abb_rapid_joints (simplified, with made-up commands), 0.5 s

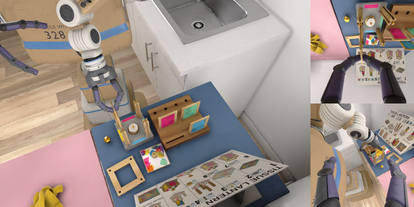R joints 99 47 -43 133 -65 28 -135, 273 -70 428, 8 82 -56, 94 -25 -23, 126, tips 0 -74 146, 0 74 147. L joints 136 -4 -115 115 -66 6 128, 402 94 239, 49 11 -86, -22 97 -1, 0, tips 0 7 145, 0 -9 146. Torso joints 519. Base. Camera 800 174 872, -51 8 -85, 22 98 -4
T_ROB_R: MoveAbsJ [99.3,46.5,-42.5,133.0,-64.6,27.8,-134.6], v10, fine, tool0;
T_ROB_R: g_MoveTo 126.1;
T_ROB_R: Set_thumb [0.0,-74.4,146.1];
T_ROB_R: Set_index [0.0,73.6,146.7];
T_ROB_L: MoveAbsJ [135.8,-3.8,-114.7,115.4,-66.1,5.9,127.8], v10, fine, tool0;
T_ROB_L: g_MoveTo 0.0;
T_ROB_L: Set_thumb [0.0,6.7,145.2];
T_ROB_L: Set_index [0.0,-8.8,145.8];
Set_torso [519.2];
Set_base [0.0,0.0,0.0];

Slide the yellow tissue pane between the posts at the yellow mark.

T_ROB_R: MoveAbsJ [99.4,46.5,-42.5,133.0,-64.6,27.9,-134.4], v10, fine, tool0;
T_ROB_L: MoveAbsJ [124.2,-9.6,-122.6,115.5,-63.3,-7.6,133.5], v200, fine, tool0;
T_ROB_L: Set_thumb [0.0,-5.0,139.5];
T_ROB_L: Set_index [0.0,7.7,137.3];
Set_base [0.2,0.2,0.0];
